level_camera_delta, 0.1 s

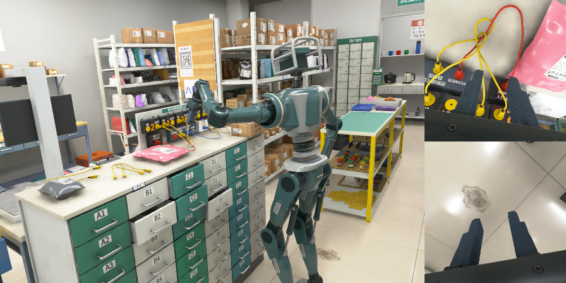R 695 931 2027, 1 100 0, -97 1 -25, 34. L -140 294 1727, -39 89 23, -52 -1 -85, 32. Base. Camera 1515, -1 24 97, 100 6 0

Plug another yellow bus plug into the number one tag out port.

R500500500 L500500500 B498504499
